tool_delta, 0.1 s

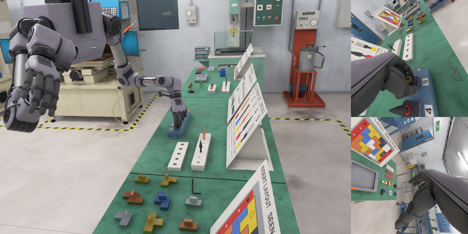R -349 223 646, -28 82 -50, 69 -19 -70, 96, tips 15 -12 123, 26 105 124, 5 106 125, -16 106 122, -40 102 103. L -29 603 1389, -1 100 1, -21 -1 98, 29, tips 15 -26 124, 23 -71 126, 5 -70 125, -12 -42 57, -27 -39 53. Base. Camera 666, -2 38 93, 100 6 0

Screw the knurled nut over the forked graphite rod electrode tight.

R500500500500500500500 L501499500501500445506t500503500i500498500m500497500r500500500l500500500 B500500500
